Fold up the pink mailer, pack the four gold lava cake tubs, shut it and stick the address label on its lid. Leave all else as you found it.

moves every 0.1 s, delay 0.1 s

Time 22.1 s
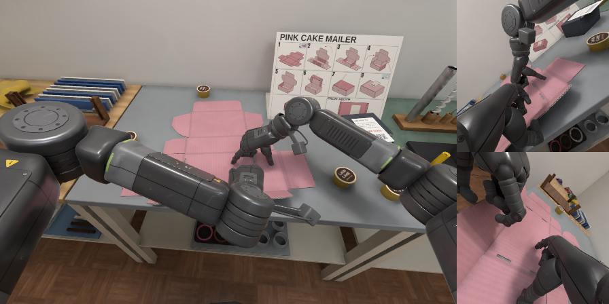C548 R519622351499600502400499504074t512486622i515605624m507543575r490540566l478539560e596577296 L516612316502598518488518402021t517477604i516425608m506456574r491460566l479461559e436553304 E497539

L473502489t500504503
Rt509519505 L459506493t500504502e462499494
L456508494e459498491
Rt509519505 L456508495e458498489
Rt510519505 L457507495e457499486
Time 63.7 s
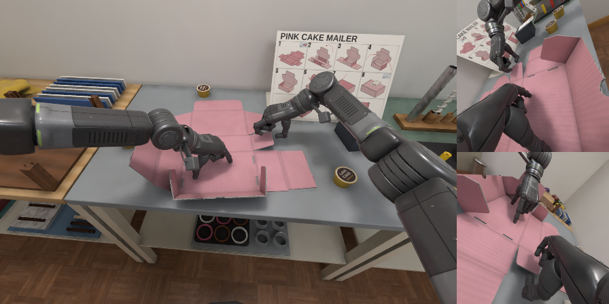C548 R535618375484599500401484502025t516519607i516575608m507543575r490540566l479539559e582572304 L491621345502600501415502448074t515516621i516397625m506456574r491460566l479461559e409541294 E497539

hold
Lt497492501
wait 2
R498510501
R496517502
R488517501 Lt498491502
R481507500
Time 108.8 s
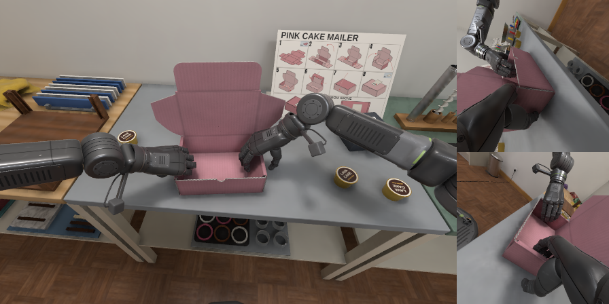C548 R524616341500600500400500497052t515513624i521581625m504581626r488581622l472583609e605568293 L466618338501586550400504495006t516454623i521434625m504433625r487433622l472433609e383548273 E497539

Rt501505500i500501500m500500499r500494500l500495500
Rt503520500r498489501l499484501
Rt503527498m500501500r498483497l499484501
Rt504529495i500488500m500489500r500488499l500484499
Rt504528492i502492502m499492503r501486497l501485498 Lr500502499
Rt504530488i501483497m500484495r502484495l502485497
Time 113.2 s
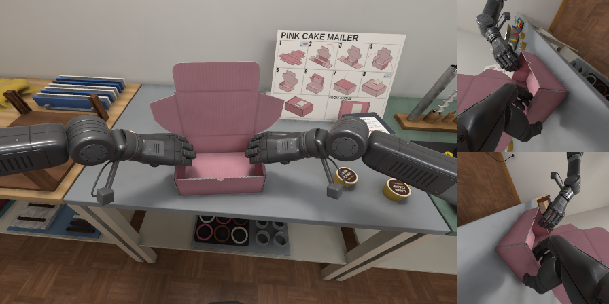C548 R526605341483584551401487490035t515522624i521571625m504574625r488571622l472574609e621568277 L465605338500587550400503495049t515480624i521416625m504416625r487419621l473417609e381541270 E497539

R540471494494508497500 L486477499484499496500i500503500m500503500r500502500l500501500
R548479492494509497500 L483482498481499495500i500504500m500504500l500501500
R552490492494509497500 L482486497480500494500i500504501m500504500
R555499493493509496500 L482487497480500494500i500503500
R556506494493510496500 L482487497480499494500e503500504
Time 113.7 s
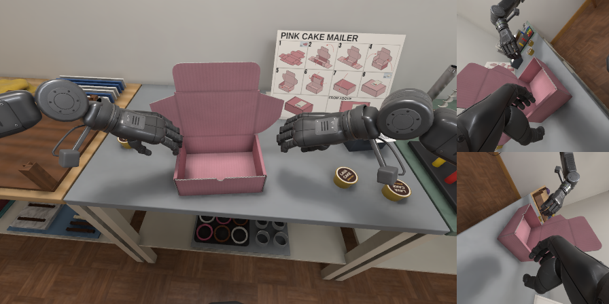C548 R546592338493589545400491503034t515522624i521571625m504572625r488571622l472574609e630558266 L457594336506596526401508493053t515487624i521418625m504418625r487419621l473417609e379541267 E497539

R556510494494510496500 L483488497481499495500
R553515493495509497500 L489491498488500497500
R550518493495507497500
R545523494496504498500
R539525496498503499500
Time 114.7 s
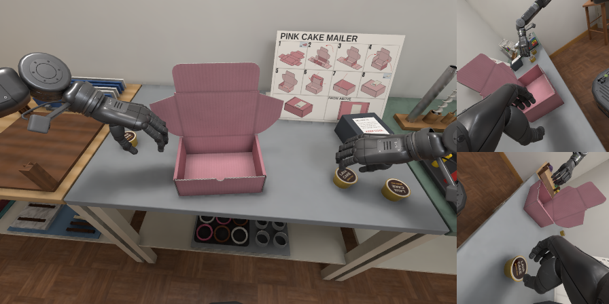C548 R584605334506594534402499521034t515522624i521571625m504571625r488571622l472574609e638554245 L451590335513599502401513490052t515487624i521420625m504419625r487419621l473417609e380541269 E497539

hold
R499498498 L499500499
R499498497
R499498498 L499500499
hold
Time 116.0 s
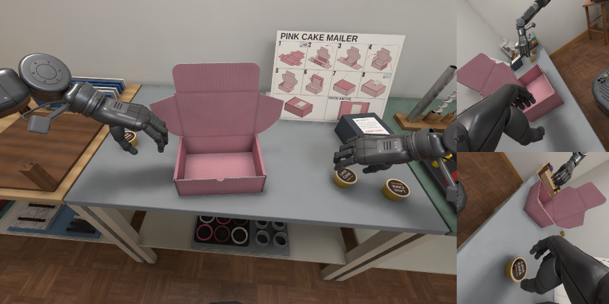C548 R584605333506594534402499521065t515507626i522589628m505584627r488554610l474562606e638554245 L451590335513599502401513490052t515487624i521420625m504419625r487419621l473417609e380542269 E497539

Rr500498475l502491469
Rr500501490
Ri500502499
R500503499t500504501i500495501m500495500r501500498l500501496
R502515501i500494501
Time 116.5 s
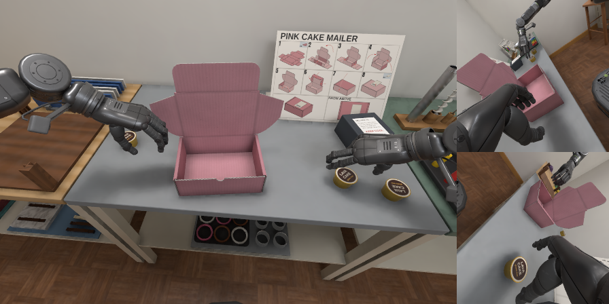C548 R584605333506594534402499521096t515488623i523605625m506606625r490540567l479538563e638554245 L451590335513599502401513490052t515487624i521420625m504419625r487419621l473417609e380542269 E497539

R503525502i500497500m500494500
R502529502t500506500m500495500
R502524501t500506500i501504498m500495500
R501514499i501504498m500495500
Rt500505500i501504498m500495500
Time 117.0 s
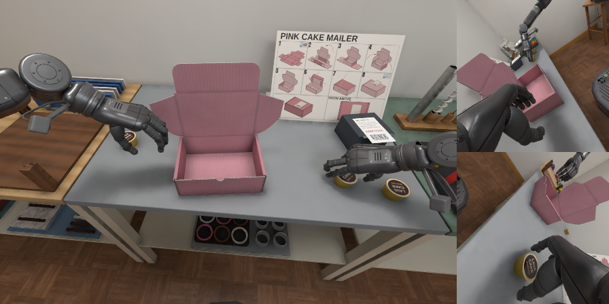C548 R585616334506594534402499521085t515496624i523595627m506598625r490540566l479539560e637556247 L451590335513599502401513490052t515487624i521420625m504419625r487419621l473417609e380542269 E497539

Rt500506500i500509497m500495500
Rt500506500m500495500
Rt500505500m500495500
Rt500505500m500495500
Rt500505500m500495500
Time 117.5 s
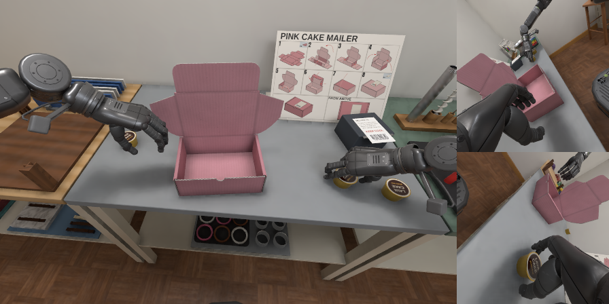C548 R585618334506594534402499521076t515504624i523599626m506591625r490540566l479539560e637557247 L451590335513599502401513490052t515487624i521420625m504419625r487419621l473417609e380542269 E497539

Rt500505500m500495500
Rt500505500m500495500
Rt500504500m500495500
Rt500504500m500495500
Rt500503500m500495500
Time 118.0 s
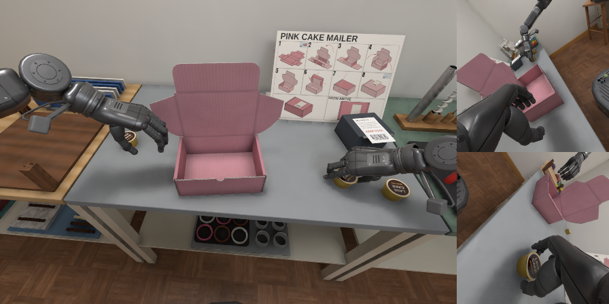C548 R585617334506594534402499521066t515511624i523599626m506583625r490540566l479539560e637557247 L451590335513599502401513490052t515487624i521420625m504419625r487419621l473417609e380542269 E497539

Rt500503500m500495500
Rt500501500i501503499m500499500
Rt500506500i500501500m500498500r500500498l500500498
Rt500508499i501500500m500497499r500500497l501500497
hold
Rt500507499i500499500m500495499r500500497l501500497
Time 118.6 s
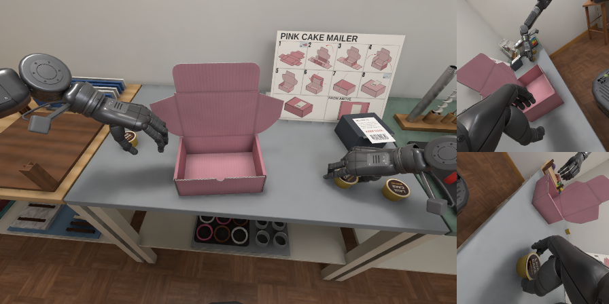C548 R585617334506594534402499521061t515514624i524599626m506581625r490540564l479539558e637557247 L451590335513599502401513490052t515487624i521420625m504419625r487419621l473417609e380542269 E497539

Ri500498500m500493499r500500497
Rt500506500l500500498
Rr499500497l500500498
Rt500507500l500500498
hold
Rr500501497l500501498
hold
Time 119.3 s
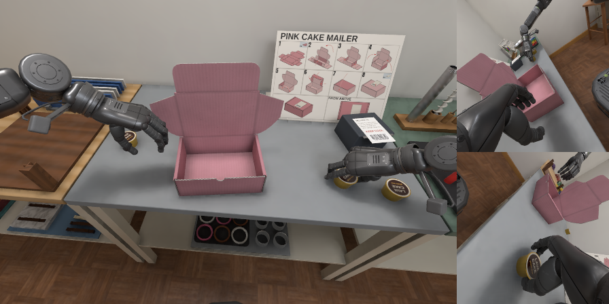C548 R585617334506594534402499521058t515515624i524597626m506581625r490540559l479540554e637557247 L451590335513599502401513490052t515487624i521420625m504419625r487419621l473417609e380542269 E497539

hold
Rt499506499i498501499m500493499l500500499
Ri498496501
hold
Ri500495501
Ri500495501
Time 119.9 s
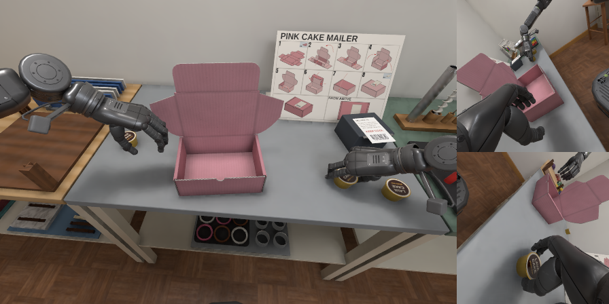C548 R585617334506594534402499521057t515515624i522594627m506580625r490541557l478540552e637557247 L451590335513599502401513490052t515487624i521420625m504419625r487419621l473417609e380542269 E497539

Ri500495501
Ri500495501
Ri500495501
hold
hold
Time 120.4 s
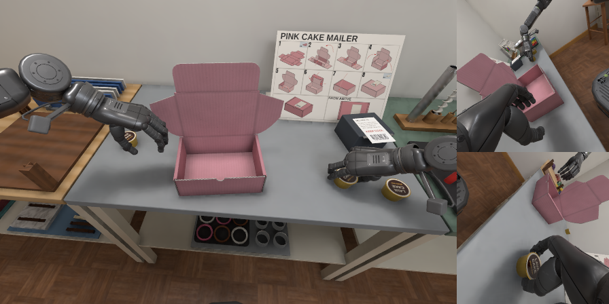C548 R585618334506594534402499521053t515515624i522587628m506580625r490541557l478540552e637557247 L451590335513599502401513490052t515487624i521420625m504419625r487419621l473417609e380542269 E497539

R496483500
R492468500500499499500
R484457501500498499500
R475458501500498499500
R465463502500496499500e495499520
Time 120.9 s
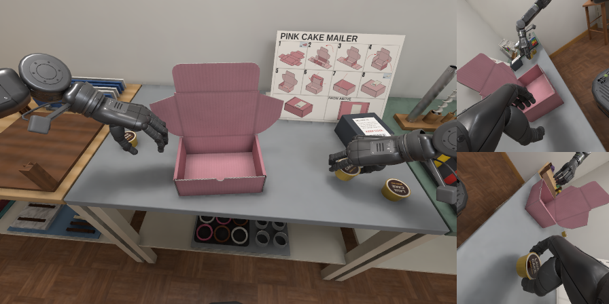C548 R581606335507594534402500520053t515515624i522586629m506580626r490541557l478540552e637556247 L451590335513599502401513490052t515487624i521420625m504419625r487419621l473417609e380542269 E497539

R458470503499494500500e492500528
R451477504499492500500
R448483504500491500500
R446486504501490500500
R446488504500490500500
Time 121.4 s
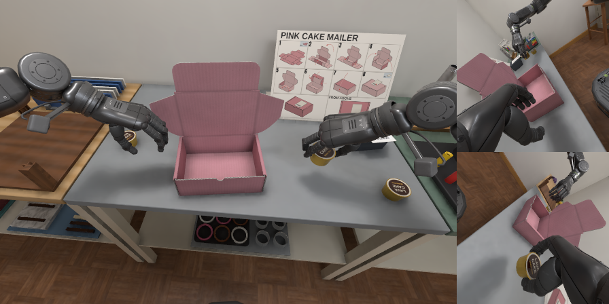C548 R559593336503594534400500508053t515515624i522586629m506580626r490541557l478540552e632556261 L451590335513599502401513490052t515487624i521420625m504419625r487419621l473417609e380541269 E497539

R444491505500492500500e475502542
R445494507500494500500e472501541
R445496508500496501500e469501539
R444499508500497501500e466502538
R445500509
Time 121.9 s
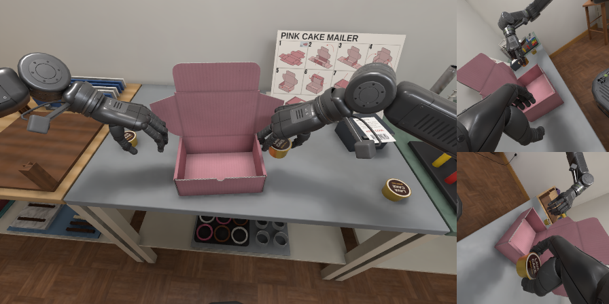C548 R531591340499594533400500496053t515515624i522586629m506580626r490541557l478540552e619558282 L451590335513599502401513490052t515487624i521420625m504419625r487419621l473417609e381542269 E497539

R445500509501499500500
R445499509501499500500
R446500508
R447501509500499500500
R450503509e456499522
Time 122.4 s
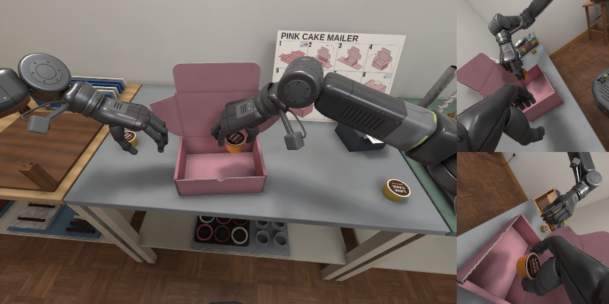C548 R503591344499594534400501495053t515515624i522586629m506580626r490541557l478540552e599559298 L451590334513599502401513490052t515487624i521420625m504419625r487419621l473417609e381541269 E497539

R458511508501499501500e463502516
R470520507501499501500 L501499499
R484530507
R494536507
R499537505
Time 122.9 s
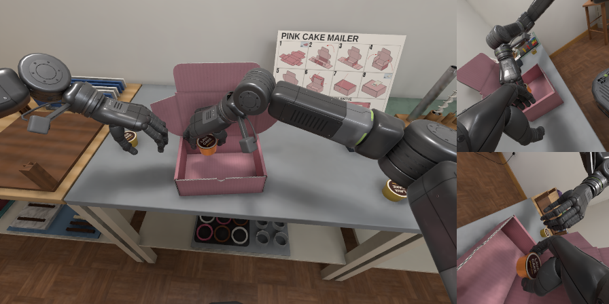C548 R487601349498594534400501493053t515515624i522586629m506580626r490541557l478540552e583561305 L452590334513599502401514490052t515487624i521420625m504419625r487419621l473417609e381541269 E497539

R501533503
R501528501
R501523499
R500513499
hold
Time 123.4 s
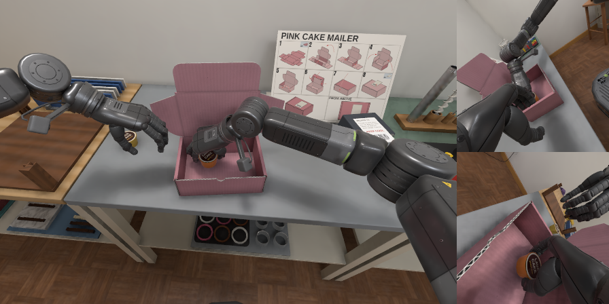C548 R487617350498594534400500493053t515515624i522586629m506580626r490541557l478540552e581570304 L451590334513599502401514490052t515487624i521420625m504419625r487419621l473417609e381541269 E497539

R501500499
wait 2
Rt500503500i500498500m500497500
R501499499t501500500i500501500m500499500
Rt500499500m500501500
R501498499t500498500i500503500m500502500
Rt500498500i500503500m500502500
Rt500497500m500503500
Rt500490500i501508498m500509499r500500503l500500502
Rt500489500i501512497m500509499r500499504l501499505
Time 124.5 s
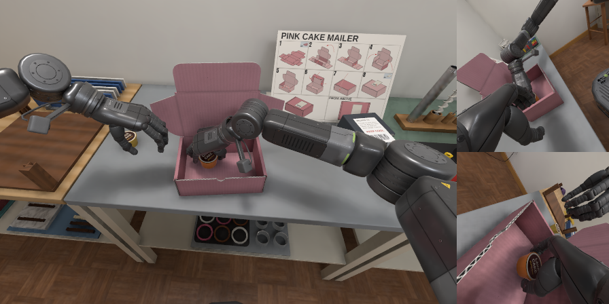C548 R487617350498594534400500493059t515512624i522589629m506583626r490541557l478540552e581571304 L451590334513599502401514490052t515487624i521420625m504419625r487419621l473417609e381541269 E497539

Ri501512497m500507500
Rr500500505
Rr500500504l500500502
R501498500i501503499r500501503l500500502
R501496500i501501499r500500502
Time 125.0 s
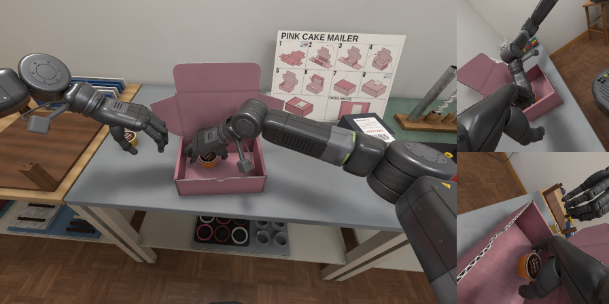C548 R487617350498594534400500493079t515502624i523599627m506592626r490540563l479539557e581571304 L451590334513599502401514490052t515487624i521420625m504419625r487419621l473417609e381541269 E497539

R501494499i501503499r500500502l500500502
R501485498i500500498e500490503
R501470497i500502498
R503458496i500497499
R506453494i500496499
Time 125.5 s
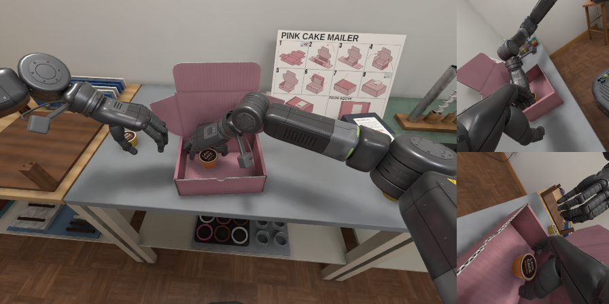C548 R487611350498594534400500493078t515501624i523597626m506592626r490540566l478539559e582567304 L451590334513599502401514490052t515487624i521420625m504419625r487419621l473417609e381541269 E497539

R515458493500501500500i500495500
R527467491
R540480490500502500500e534489487
R550489489500503500500
R555495488500503500500
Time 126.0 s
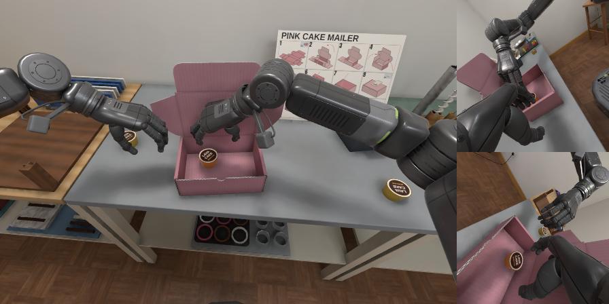C548 R496593346498594534400500494076t515501624i523592625m506592626r490540566l478539559e591559302 L452590334514599502401514490052t515487624i521420625m504419625r487419621l473417609e381541269 E497539

R557497488499503500500
R558496489499503500500
R556496489500503499500
R557496488500503499500e538495464
R557497488500503500500e536494461
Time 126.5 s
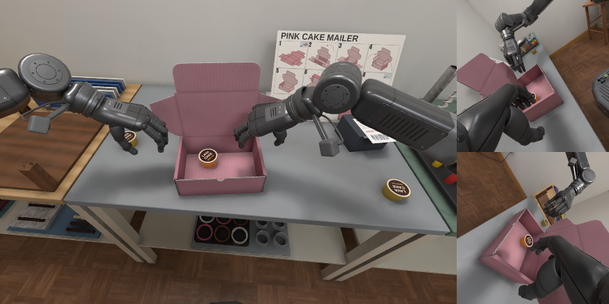C548 R524591342500594534400500500076t515501624i523592625m506592626r490540566l478539559e613559288 L451590335513599502401514490052t515487624i521420625m504419625r487419621l473417609e381542269 E497539

R556498489499503500500
R557501489499504500500
R556503488500504500500
R556505488500504500500
R556505488500504499500
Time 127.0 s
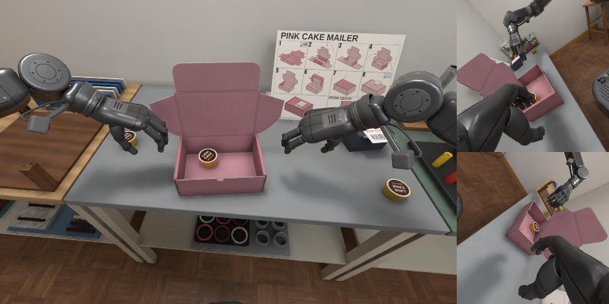C548 R552591336502594534400500506076t515501624i523592625m506592626r490540566l478539559e629557267 L451590335513599502401513490052t515487624i521420625m504419625r487419621l473417609e380541269 E497539

R555506488500505499500
R555505488500505500500
R556506488499505500500
R556506489499504500500
R555507489500504499500
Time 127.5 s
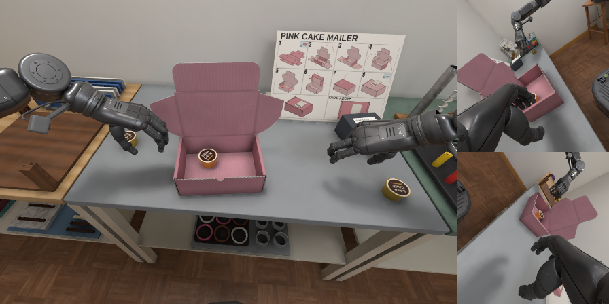C548 R581594331504594534401500514076t515501624i523592625m506592626r490540566l478539559e638553246 L451590335513599502401513490052t515487624i521420625m504419625r487419621l473417609e380542269 E497539

R553509489500504499500
R548512489
R546516490500502500500
R543519491
R533516492
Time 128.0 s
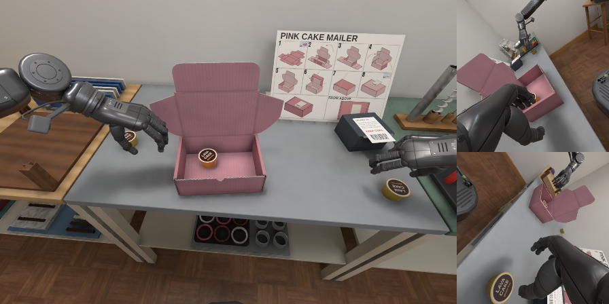C548 R607600326507594534402500519076t515501624i523592625m506592626r490540566l478539559e639548233 L451590335513599502401513490052t515487624i521420625m504419625r487419621l473417609e380542269 E497539

R516508495
hold
hold
hold
hold
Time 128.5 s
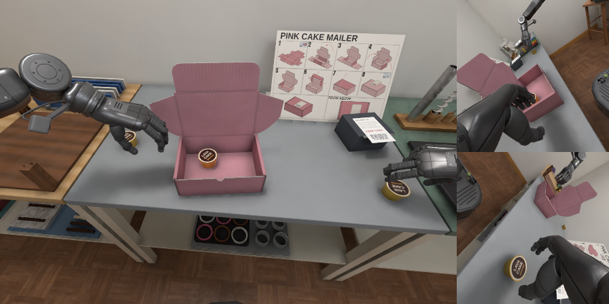C548 R616605325507594534402500520076t515501624i523592625m506592626r490540566l478539559e639547231 L451590335513599502401513490052t515487624i521420625m504419625r487419621l473417609e380542269 E497539

hold
R499498500
hold
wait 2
R500511499t500506500i500495500m500495500
R502523499
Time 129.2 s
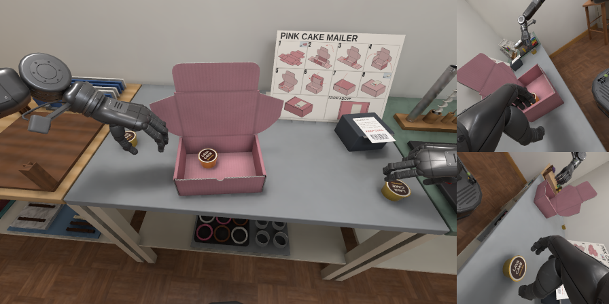C548 R615605325507594534402500520076t515501624i523592625m506592626r490540566l478539559e639548232 L451590335513599502401513490052t515487624i521420625m504419625r487419621l473417609e380542269 E497539

R502530498t500506500i500495500m500495500
R502527498t500505500i500495500m500495500
R500517498t500505500i500495500m500495500
Rt500505500i500495500m500495500
Rt500505500i500495500m500495500
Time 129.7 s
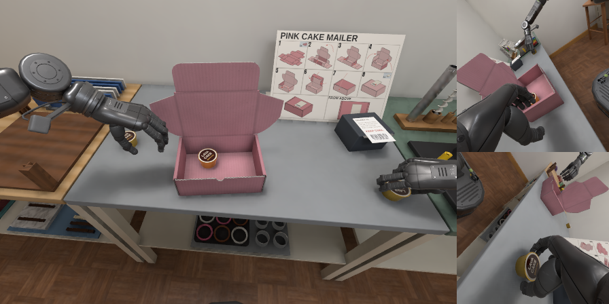C548 R616617325507594533402500520060t515509624i523584625m506584626r490540566l478539559e639549233 L451590335513599502401513490052t515487624i521420625m504419625r487419621l473417609e380542269 E497539

Rt500504500i500495500m500495500
Rt500504500i500495500m500498500
Rt500499500i500495500m500500499
Rt500504500i500499500m500498499
Rt501509500i500498500m500495499r500500497l501500498
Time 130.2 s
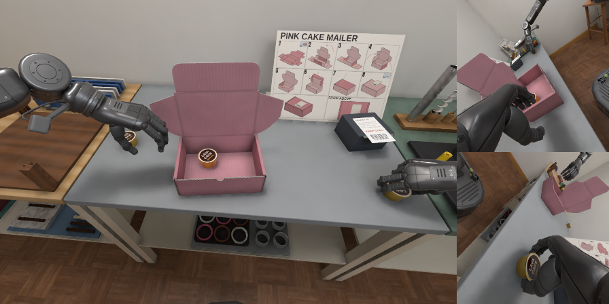C548 R616617325507594533402500520053t515512624i524579626m506581626r490540566l478539559e639549234 L451590335513599502401513490052t515487624i521420625m504419625r487419621l473417609e380542269 E497539

Rt501511499
Ri500496499m500495499r500500497l501500497
Ri500495499m500494499r500500497l501500497
Rt500508499r500500497
Rr500500497l500500498
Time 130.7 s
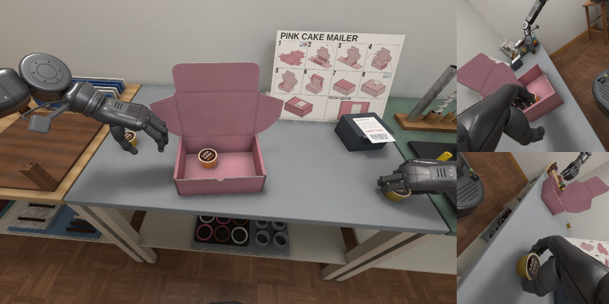C548 R616617325507594533402500520050t515514624i524578625m506580625r490540562l479539556e639549234 L451590335513599502401513490052t515487624i521420625m504419625r487419621l473417609e380542269 E497539

R497490500r500500497l500500498
R493476501
R484464502r500501497l500501498
R472460503
R461462505500499500500
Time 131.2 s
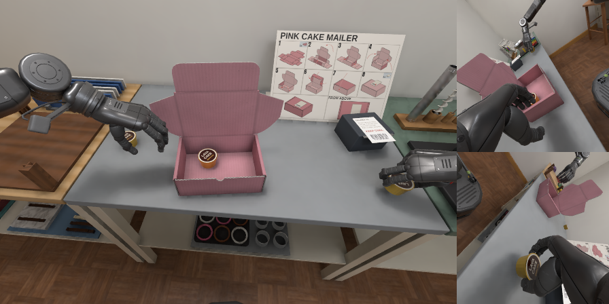C548 R612608325507594534402500520050t515514624i524578625m506579625r491540558l479540553e639548233 L451590335513599502401513490052t515487624i521420625m504419625r487419621l473417609e380542269 E497539

R453468507500498500500r499501499l500501499
R449476509500496500500
R444483510500495500500
R443488510500494500500r500501499l500501499e496510533
R441490510500494500500
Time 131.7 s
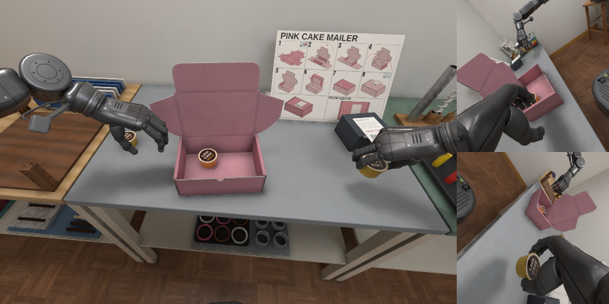C548 R588596330505594534401501514050t515514624i524578625m506579625r490541557l478541552e639551240 L451590335513599502401513490052t515487624i521420625m504419625r487419621l473417609e380542269 E497539

R442490510500494501500
R441492510500493501500
R442492511501493500500
R442492511501494500500
R442493511500494500500e476503546
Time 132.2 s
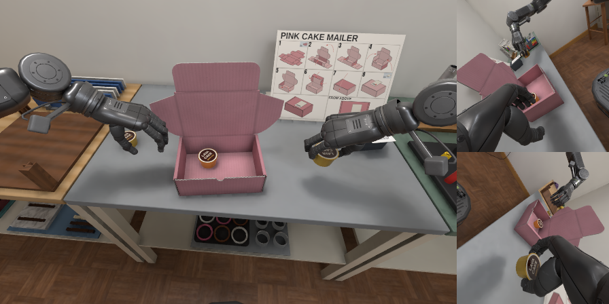C548 R559592335502594534400501503050t515514624i524578625m506579625r490542556l478542551e633556261 L451590335513599502401513490052t515487624i521420625m504419625r487419621l473417609e380541269 E497539

R443494512500495501500
R443496513501496500500
R443499515501497500500
R444500516
R444501517500498501500e459501538
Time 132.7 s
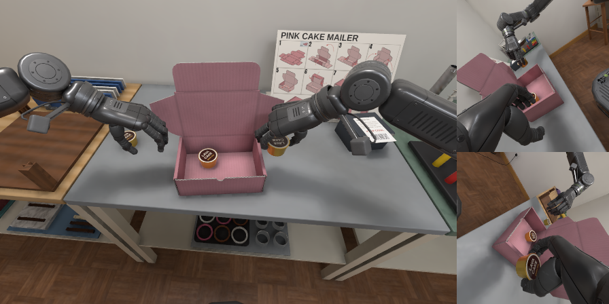C548 R530591342499594534400501495050t515514624i524578625m506579625r490542556l478542551e618558283 L451590335513599502401513490052t515487624i521420625m504419625r487419621l473417609e381541269 E497539

R449504516
R457512515
R471523512501499500500
R484534510
R494538507
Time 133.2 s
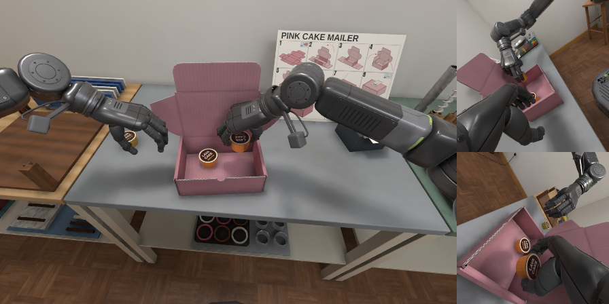C548 R508598349498594534400501493050t515514624i524578625m506579625r490542556l478542551e600560298 L451590334513599502401513490052t515487624i521420625m504419625r487419621l473417609e381541269 E497539

R499538505
R501534502e498514498
R502529501
R501520500
hold
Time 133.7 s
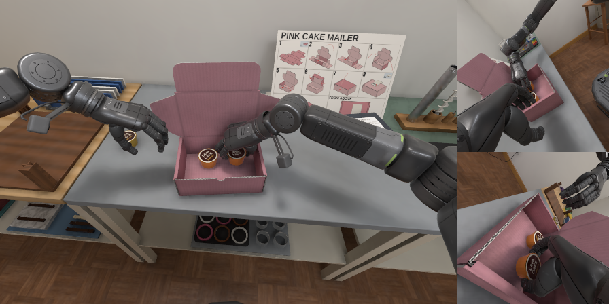C548 R507615351498594534400500493050t515514624i524578625m506579625r490542556l478542551e597569297 L451590334513599502401513490052t515487624i521420625m504419625r487419621l473417609e381541269 E497539

hold
R501499499
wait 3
R502499499
R503500499
hold
hold
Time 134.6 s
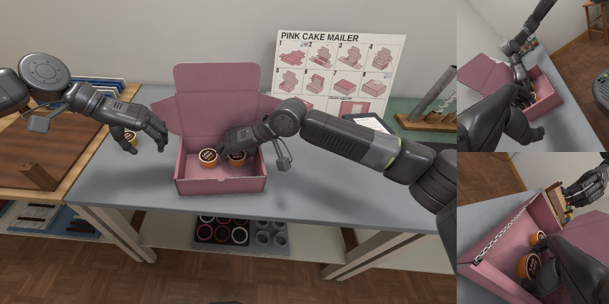C548 R508617351498594534400500493050t515514624i524578625m506579625r490542556l478542551e597570297 L451590334513599502401514490052t515487624i521420625m504419625r487419621l473417609e381541269 E497539

hold
Rt501505500i499498500m500497500 L483499506504496502500
R501499499t500501500i500499500m500499500 L466498513507491505500
R500498499t500499500i500501500m500501500 L457498519509489507500e490497485
R500497499t500498500i500502500m500502500 L462499521509490507500e494496490
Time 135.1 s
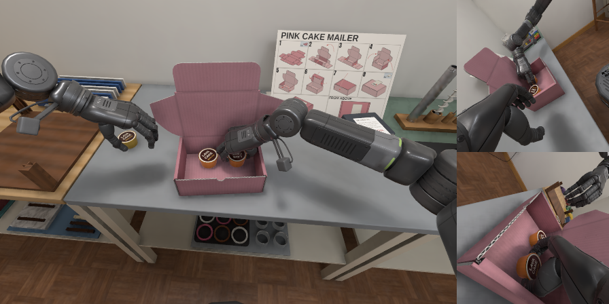C548 R508617351498594534400500493051t515513624i524578625m506580625r490542556l478542551e598570297 L443590338509599508402510483052t515487624i521420625m504419625r487419621l473417609e379542266 E497539

R501495500t500498500i500502500m500502500 L470500528509491506500e500496499
R501490499t500498500i500503500m500503500 L478502534508492506500e506497508
R501476499t500493500i500508500m500507500r500499502l500499502 L488503540507493505500
R501462497t500492500i500509500m500508500r500499504 L493506544507493505500
R504453495499500501500t500494500m500506500l501498506 L497506547506493505500
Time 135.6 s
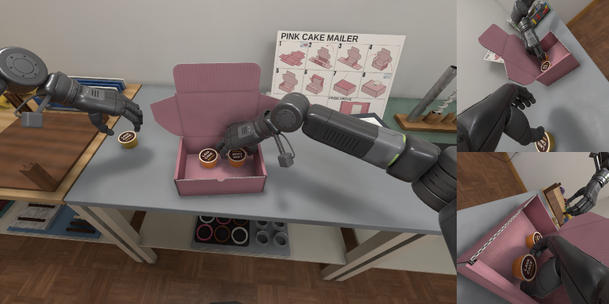C548 R508611352498594534400500493062t515508624i524585625m506585625r490542557l478541552e598568297 L429592355497598522405504470052t515487624i521420625m504419625r487419621l473417609e380540267 E497539

R510453491497500501500r500499506l500499503 L498505548506493505500
R524463489493500502500 L498505547506494504500e528503530
R536473487489500504500r500499505l501499503e523489487 L498505544507494504500e528503528
R549484486485501505500r500500502 L499503529
R555489486484501506500r500500502l501499503
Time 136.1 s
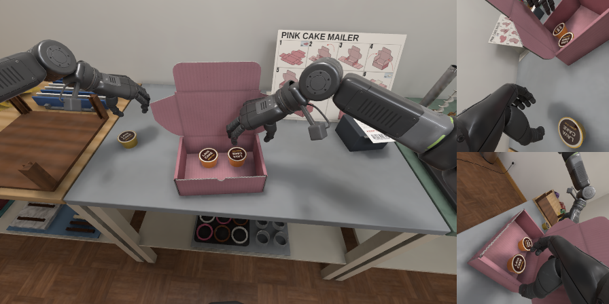C548 R518592346494597524400496493071t515503624i524590625m506590625r490540565l479539557e604560294 L427595378487594530408500460052t515487624i521420625m504419625r487419621l473417609e392542281 E497539

R559494485482501506500l500500502
R554495485483500506500t500501500 L501498498
R535497490489500504500
R515499495
hold
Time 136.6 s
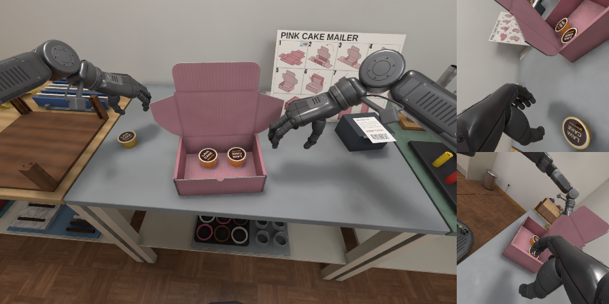C548 R541590340486599500401486497071t515504624i524590625m506590625r490540566l479539560e616561284 L427595380486594531409500460052t515487624i521420625m504419625r487419621l473417609e393542283 E497539

hold
hold
hold
hold
L501497499
hold
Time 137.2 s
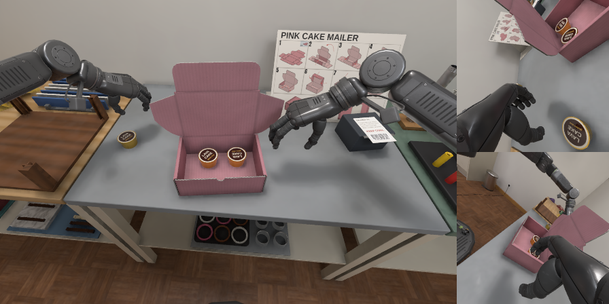C548 R541590340486599500401486497071t515504624i524590625m506590625r490540566l479539560e617561283 L427595380487594531409500460052t515487624i521420625m504419625r487419621l473417609e393542283 E497539

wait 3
Lt500503501i500496501m500499500r500501500
Lt500510502i501488502m501492501r500513496l501507500
Lt500519501i502483501m501483501r501531480l504527493
Lt500521498i502479498m502478500r503539456l506543472
Lt500516497m502482499r503526452l505536455
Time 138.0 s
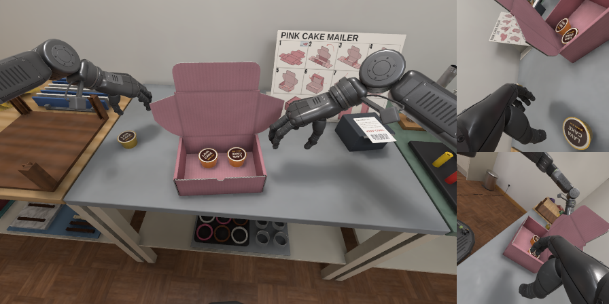C548 R541590340486599500401486497071t515504624i524590625m506590625r490540566l479539560e617561283 L427595380487594531409500460071t515496626i522409627m505412627r487433616l474427609e393542283 E497539

Li501492498r502510466l502517461
hold
Lr500500495l500498493
Ll500499497
Ll500499497
